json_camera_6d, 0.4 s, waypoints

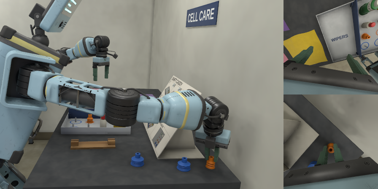R 258 230 945, 9 87 48, 89 15 -44, 20. L -240 -99 1516, -5 98 22, -40 18 -90, 110. Base. Camera 462, 5 -97 -22
{"right": {"position": [0.258, 0.230, 0.945], "rotation": [0.456, -0.469, 0.757, 0.885, 0.150, -0.440], "gripper": 0.020}, "left": {"position": [-0.240, -0.099, 1.516], "rotation": [0.916, 0.133, -0.378, -0.397, 0.177, -0.900], "gripper": 0.110}, "base": [0.000, 0.000, 0.000]}

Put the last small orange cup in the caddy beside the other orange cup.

{"right": {"position": [0.256, 0.223, 0.942], "rotation": [0.455, -0.469, 0.757, 0.886, 0.150, -0.440], "gripper": 0.016}, "left": {"position": [-0.240, -0.100, 1.516], "rotation": [0.916, 0.133, -0.378, -0.398, 0.177, -0.900], "gripper": 0.110}, "base": [0.000, 0.000, 0.000]}
